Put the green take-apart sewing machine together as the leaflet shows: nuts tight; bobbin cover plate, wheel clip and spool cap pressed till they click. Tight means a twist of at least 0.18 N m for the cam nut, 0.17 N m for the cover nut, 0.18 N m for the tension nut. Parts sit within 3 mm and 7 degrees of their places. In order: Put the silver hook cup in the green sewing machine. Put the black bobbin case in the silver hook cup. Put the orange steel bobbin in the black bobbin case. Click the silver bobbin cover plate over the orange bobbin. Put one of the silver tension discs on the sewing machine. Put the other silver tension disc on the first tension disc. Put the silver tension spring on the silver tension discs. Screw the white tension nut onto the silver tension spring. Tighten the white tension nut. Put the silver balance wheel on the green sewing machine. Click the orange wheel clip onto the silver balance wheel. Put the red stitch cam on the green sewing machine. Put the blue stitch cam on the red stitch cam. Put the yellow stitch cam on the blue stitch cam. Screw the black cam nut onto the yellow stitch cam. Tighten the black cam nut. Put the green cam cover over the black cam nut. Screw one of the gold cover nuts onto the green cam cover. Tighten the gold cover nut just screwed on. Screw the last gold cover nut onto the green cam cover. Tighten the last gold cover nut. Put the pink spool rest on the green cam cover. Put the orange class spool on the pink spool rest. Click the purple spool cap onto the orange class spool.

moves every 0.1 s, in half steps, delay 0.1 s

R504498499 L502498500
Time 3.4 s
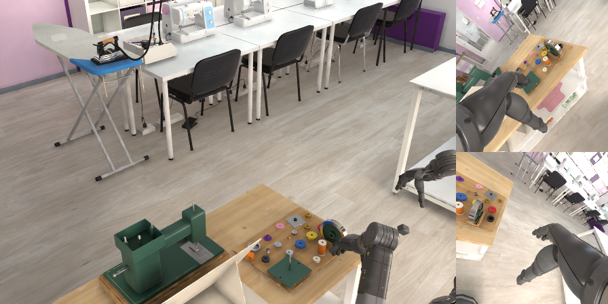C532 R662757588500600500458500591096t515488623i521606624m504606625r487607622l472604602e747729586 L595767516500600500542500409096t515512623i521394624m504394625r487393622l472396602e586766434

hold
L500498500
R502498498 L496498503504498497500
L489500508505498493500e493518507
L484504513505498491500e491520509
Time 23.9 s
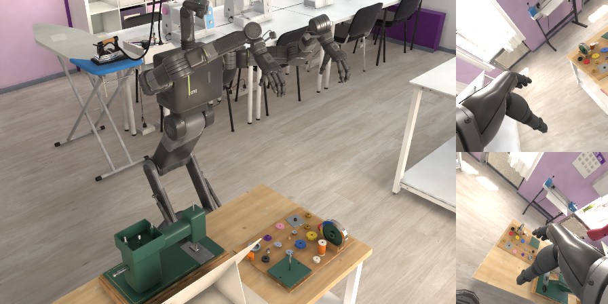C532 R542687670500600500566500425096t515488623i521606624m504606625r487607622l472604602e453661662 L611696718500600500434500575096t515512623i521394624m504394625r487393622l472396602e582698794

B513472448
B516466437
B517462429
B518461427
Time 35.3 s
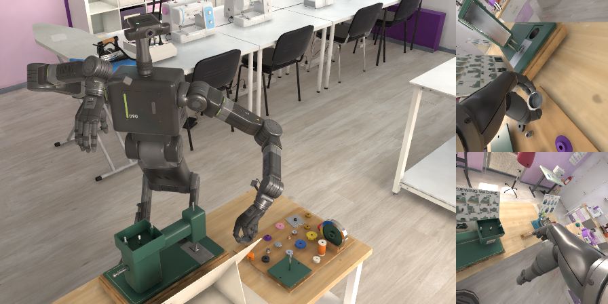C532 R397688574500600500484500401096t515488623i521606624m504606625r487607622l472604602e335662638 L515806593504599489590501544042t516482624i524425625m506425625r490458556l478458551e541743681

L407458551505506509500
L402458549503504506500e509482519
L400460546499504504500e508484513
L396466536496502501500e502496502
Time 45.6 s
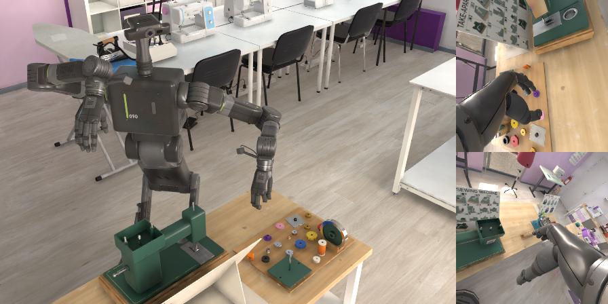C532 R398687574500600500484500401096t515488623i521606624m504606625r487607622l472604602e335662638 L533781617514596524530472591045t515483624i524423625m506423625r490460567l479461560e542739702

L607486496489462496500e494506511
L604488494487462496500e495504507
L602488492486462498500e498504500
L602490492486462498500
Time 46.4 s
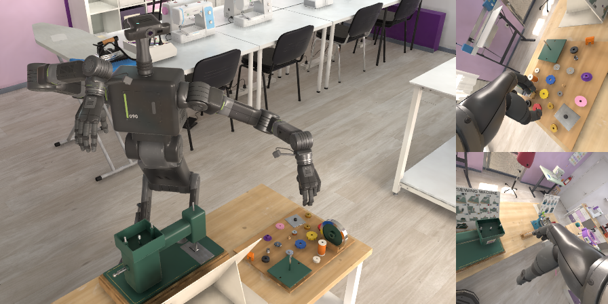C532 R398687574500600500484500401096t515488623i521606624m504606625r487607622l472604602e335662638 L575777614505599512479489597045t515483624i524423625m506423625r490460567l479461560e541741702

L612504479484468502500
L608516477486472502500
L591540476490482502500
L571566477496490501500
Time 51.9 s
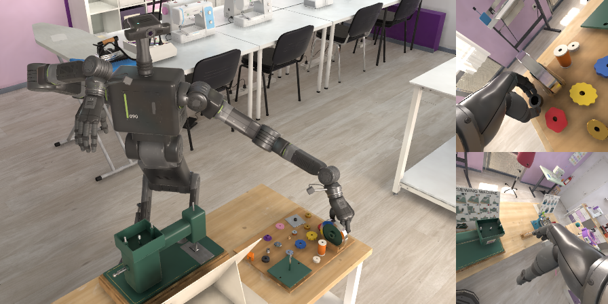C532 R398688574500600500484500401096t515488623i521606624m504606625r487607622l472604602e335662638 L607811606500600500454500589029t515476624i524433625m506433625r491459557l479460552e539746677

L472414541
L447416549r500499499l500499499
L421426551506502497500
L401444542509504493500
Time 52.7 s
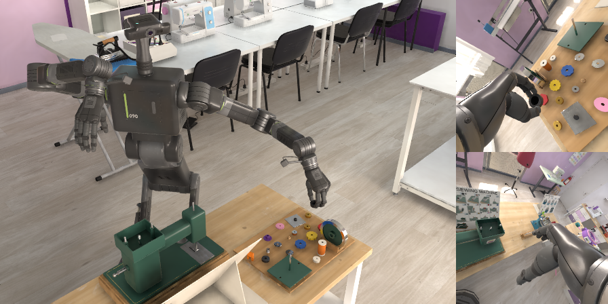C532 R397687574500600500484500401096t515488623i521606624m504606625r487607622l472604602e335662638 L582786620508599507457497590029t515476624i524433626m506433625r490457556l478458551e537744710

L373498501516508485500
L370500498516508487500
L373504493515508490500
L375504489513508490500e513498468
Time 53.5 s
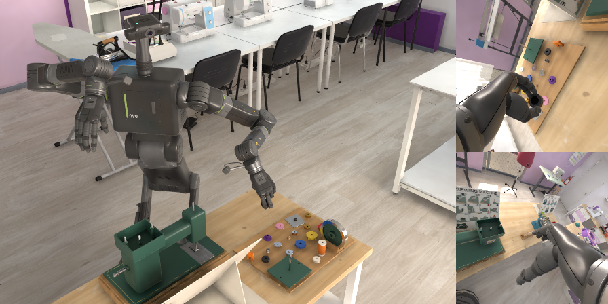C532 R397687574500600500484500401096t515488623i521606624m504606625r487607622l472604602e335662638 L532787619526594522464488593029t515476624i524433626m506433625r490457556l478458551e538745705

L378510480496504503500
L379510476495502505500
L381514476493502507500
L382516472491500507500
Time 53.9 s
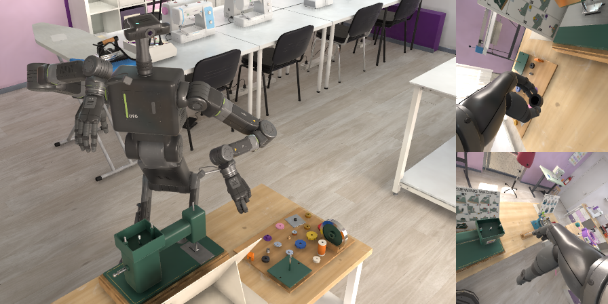C532 R397687574500600500484500401096t515488623i521606624m504606625r487607622l472604602e335662638 L509790615526595519466490593029t515476624i524433626m506433625r490457556l478458551e535752691

L382516470489500508500
L382514468487500510500
L383516463487500510500
L388516459489500508500
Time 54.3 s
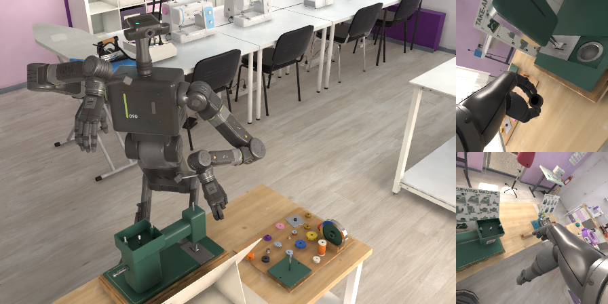C532 R397687574500600500484500401096t515488623i521606624m504606625r487607622l472604602e336662638 L485793609521597512466495594029t515476624i524433626m506433625r490457556l478458551e522766678

L391516452491500505500
L397514447495500505500
L413512445e426518441
L433508448
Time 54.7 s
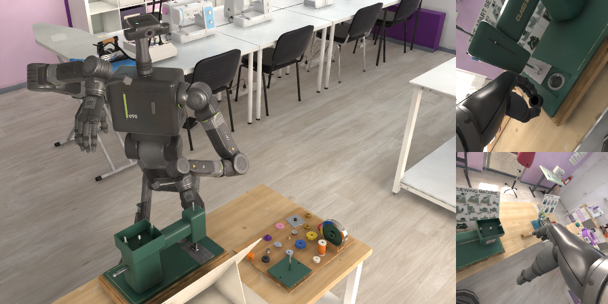C532 R397688574500600500484500401096t515488623i521606624m504606625r487607622l472604602e336662638 L463797599517598507466499594029t515476624i524433626m506433625r490457556l478458551e503775667

L459510456
L479510471
L492508487
hold
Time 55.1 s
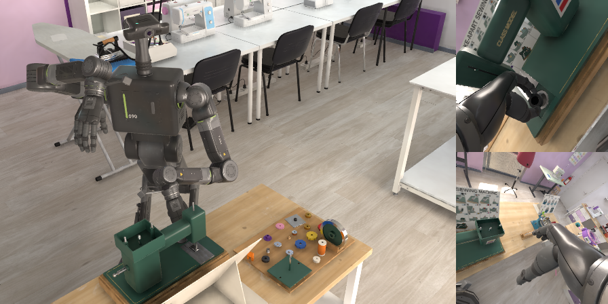C532 R397688574500600500484500401096t515488623i521606624m504606625r487607622l472604602e336662638 L454799589517598507466499594029t515476624i524433626m506433625r490457556l478458551e494776659

L500498500498500500500
hold
hold
hold
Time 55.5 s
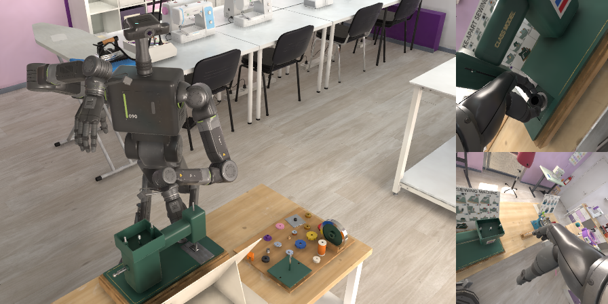C532 R397688574500600500484500401096t515488623i521606624m504606625r487607622l472604602e336662638 L454799589517598506466500594029t515476624i524433626m506433625r490457556l478458551e494776659

hold
L501500504
hold
hold
hold
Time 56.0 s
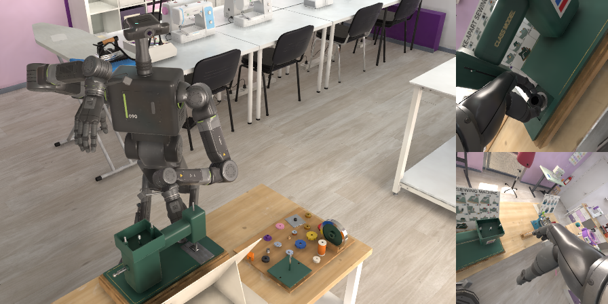C532 R397688574500600500484500401096t515488623i521606624m504606625r487607622l472604602e336662638 L454800589517598506466500594029t515476624i524433626m506433625r490457556l478458551e494776659

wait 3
L500500502
L500504500
L502508500
L500508502
L498506502
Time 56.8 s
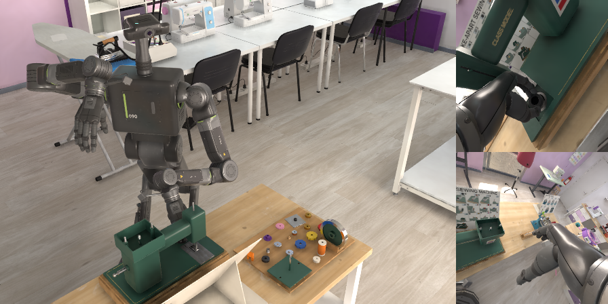C532 R397688574500600500484500401096t515488623i521606624m504606625r487607622l472604602e336662638 L454801589517598506466500594029t515476624i524433626m506433625r490457556l478458551e494776659

L496504501
L494502501
L494500501
L496498501497500505500
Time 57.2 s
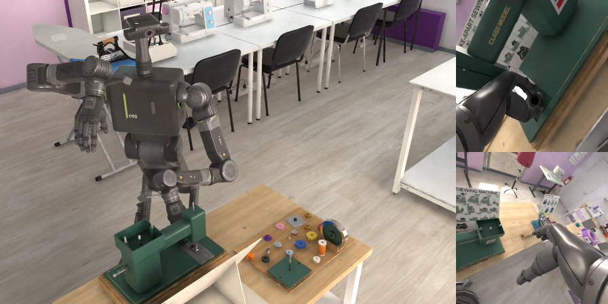C532 R397688574500600500484500401096t515488623i521606624m504606625r487607622l472604602e336662638 L454802589517598506466500594029t515476624i524433626m506433625r490457556l478458551e494776660

L502498502494500515500
L507498505493500521500
L509498505491500524500
L507498505493500519500
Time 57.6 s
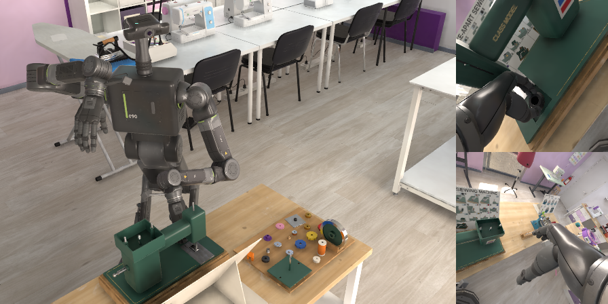C532 R397688574500600500484500401096t515488623i521606624m504606625r487607622l472604602e336662638 L454803589507600503466500594029t515476624i524433626m506433625r490457556l478458551e496777663

L505498505
hold
hold
hold
hold
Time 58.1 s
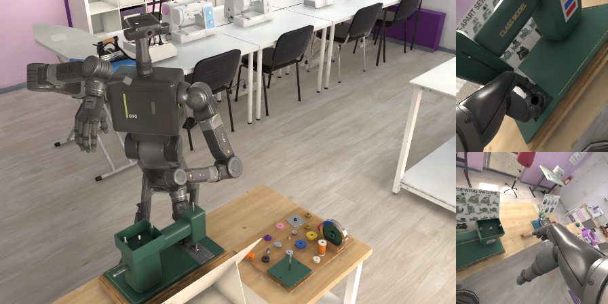C532 R397688574500600500484500401096t515488623i521606624m504606625r487607622l472604602e336662638 L454803589500600500466500594029t515476624i524433626m506433625r490457556l478458551e499777667

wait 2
Lt501493498i500503499m500503499
Lt499500500i500501500m500501500
Lt500501500i500499500m500499500
Lt500501500i500498500m500498500
Lt500501500i500497500m500497500
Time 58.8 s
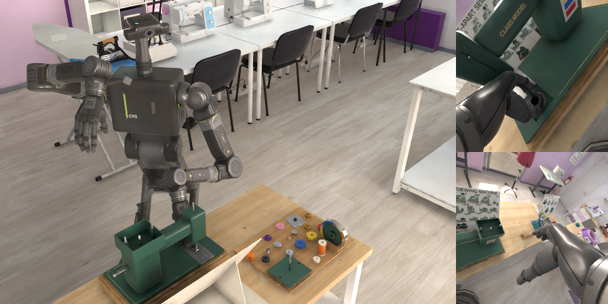C532 R397688574500600500484500401096t515488623i521606624m504606625r487607622l472604602e336662638 L454803589500600500466500594031t514478624i524432626m506432625r490457556l478458551e499777667

Lt500502500i500497500m500497500
Lt500505500i500493500m500494500r500500503l500501503
Lt500504500i500495500r500501504
Lr500502507l501502506
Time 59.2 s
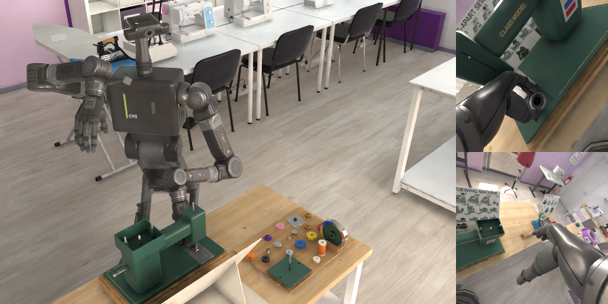C532 R397688574500600500484500401096t515488623i521606624m504606625r487607622l472604602e336662638 L454803589500600500466500594037t514480624i524428626m506428625r490458556l478458551e499777667

Lm500498500l500501503
Lr500500504
Lt501500500r500500502l501501503
Lm500498500r500500502l501501503
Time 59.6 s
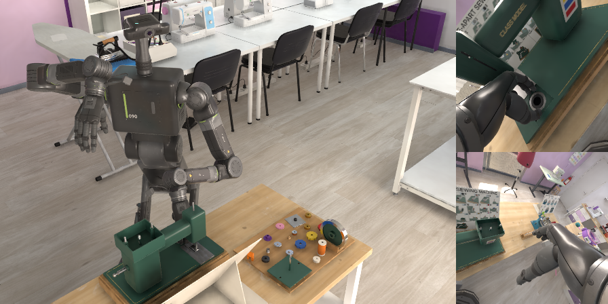C532 R397688574500600500484500401096t515488623i521606624m504606625r487607622l472604602e336662638 L454803589500600500466500594043t514482624i524424626m506425625r490459563l478460556e499777667

Lr500500502
L498496500r500500502l500500502
L498492500l500500501
L498486502m500499501
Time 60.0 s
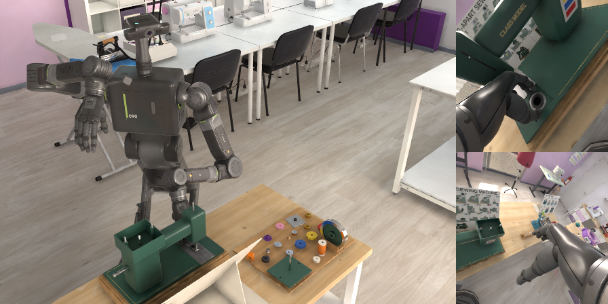C532 R397688574500600500484500401096t515488623i521606624m504606625r487607622l472604602e336662638 L454802589500600500466500594043t515482624i524424626m506424625r490459566l479461559e499777666

L500480502m500500501
L500476502
L502476500
L502478500
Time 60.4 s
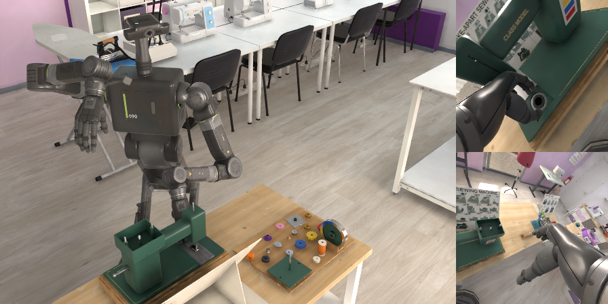C532 R397688574500600500484500401096t515488623i521606624m504606625r487607622l472604602e336662638 L454800589500600501466499594043t515482624i524424626m507425626r490459566l479461560e499777666

Lm499497500
hold
Lm499496499
Lm499495499
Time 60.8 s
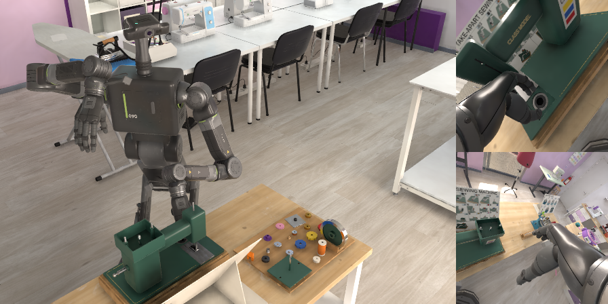C532 R397687574500600500484500401096t515488623i521606624m504606625r487607622l472604602e336662638 L454798590500600501467499594041t515482624i524424626m506428625r490459566l479461560e499777665

Lm499494500
hold
Lm500493501
Lm500493500
L506494497t500497500i500504500m500500501
L509490509t500495500i500506500m500504500
L518488524t500495500
L533492542507498503500t500499500i500502500m500501500e535492529
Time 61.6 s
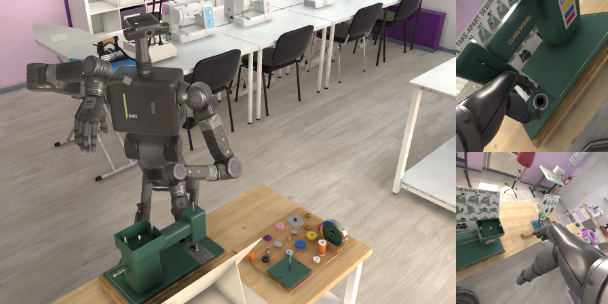C532 R397688574500600500484500401096t515488623i521606624m504606625r487607622l472604602e336662638 L454797590500600500467500594038t515480624i524428626m506427626r490459566l479461560e499776665

L548496551513496506500t500496499i500503499m500503499r500500499e546488535
L573498552520494509500t500499500i500501500m500501500r500501500
L590502547522492511500t500497499i500502499m500502499
L603502539526492510500t500493499i499504499m500503499r500500498l500499498
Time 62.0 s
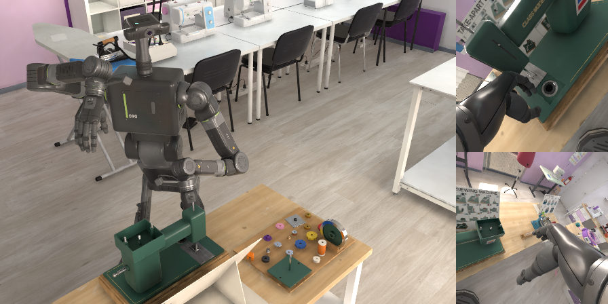C532 R397688574500600500484500401096t515488623i521606624m504606625r487607622l472604602e336662638 L464796599496600508464492593030t515476624i524431625m506431625r490459566l479461560e508774672

L608502532526494512500t500499500i500499500m500500501r500499500l501500500
L611502523524494510500m500499501r500500501
L612500519520494509500r500500501l500500501
L612500515515496506500
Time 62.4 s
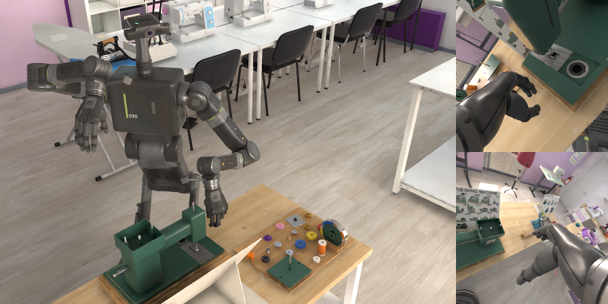C532 R398688574500600500484500401096t515488623i521606624m504606625r487607622l472604602e336662638 L485797606487596524462473588027t515474624i524432625m506431625r490459566l479461559e520768681

L611498513509498503500
L613498511500500498500
L613496509493502495500
L613496509487504492500
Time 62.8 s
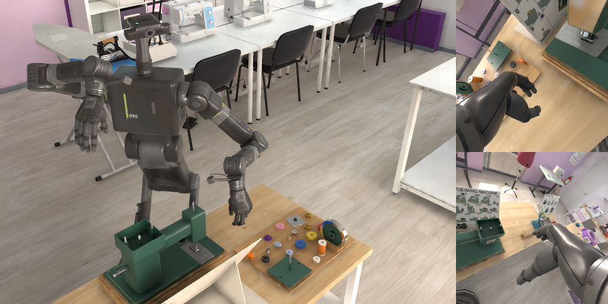C532 R397688574500600500484500401096t515488623i521606624m504606625r487607622l472604602e335662638 L507797609484594530461466586030t515475624i524431625m506431625r490460566l478461559e528761689

L608496508480504491500
L610498507476506488500
L610500505474508486500
L610502505474508486500
